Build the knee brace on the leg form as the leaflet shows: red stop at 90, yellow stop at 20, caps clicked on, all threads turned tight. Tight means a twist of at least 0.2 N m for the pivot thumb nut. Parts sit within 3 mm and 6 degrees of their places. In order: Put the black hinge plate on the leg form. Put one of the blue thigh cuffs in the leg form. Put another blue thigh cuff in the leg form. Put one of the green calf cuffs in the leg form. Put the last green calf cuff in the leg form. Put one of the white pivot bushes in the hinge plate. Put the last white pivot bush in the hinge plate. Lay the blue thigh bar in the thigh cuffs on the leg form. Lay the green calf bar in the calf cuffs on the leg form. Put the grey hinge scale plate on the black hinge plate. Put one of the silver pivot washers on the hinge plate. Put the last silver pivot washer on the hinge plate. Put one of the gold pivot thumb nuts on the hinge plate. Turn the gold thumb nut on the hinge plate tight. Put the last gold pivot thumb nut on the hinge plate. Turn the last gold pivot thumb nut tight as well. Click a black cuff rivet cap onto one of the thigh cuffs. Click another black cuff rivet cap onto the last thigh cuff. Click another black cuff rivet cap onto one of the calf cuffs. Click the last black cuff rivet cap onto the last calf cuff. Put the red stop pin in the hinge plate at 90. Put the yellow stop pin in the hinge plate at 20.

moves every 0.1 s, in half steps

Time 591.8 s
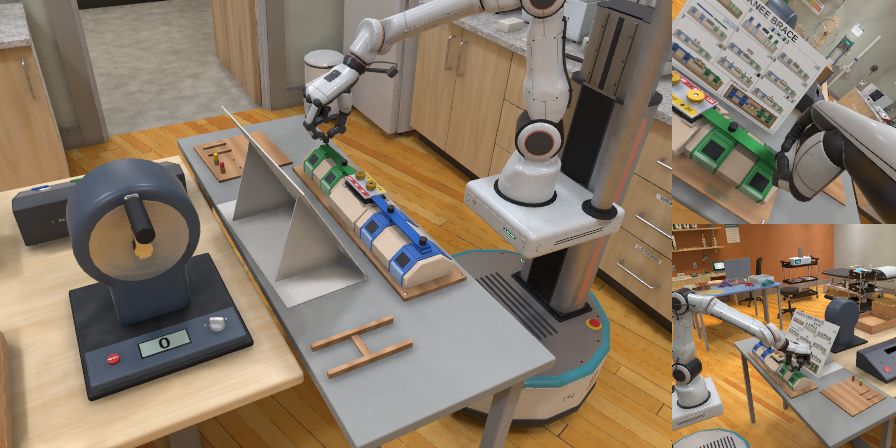C536 R498681591492599492416489448000t525551655i526580657m509563592r486560582l469558574e621584592

R501508498
R500506500
R500506500
R500506500
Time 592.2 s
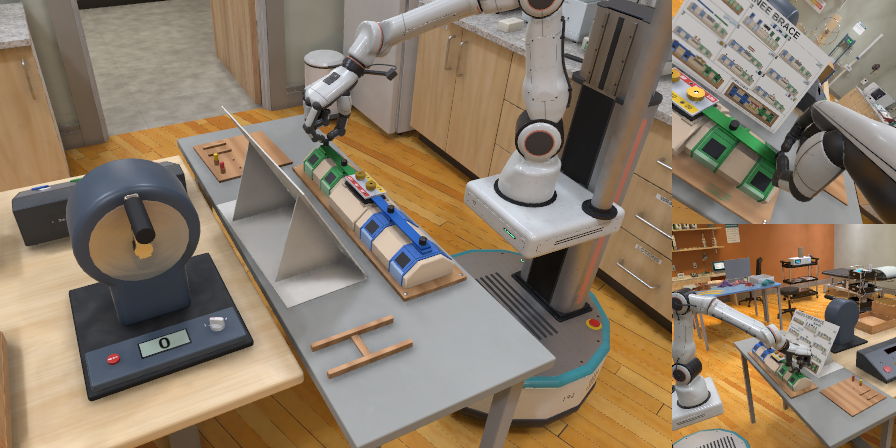C536 R498683591493599493416490447000t525551655i526580657m509563592r486560582l469558574e620584592

hold
hold
hold
hold
hold
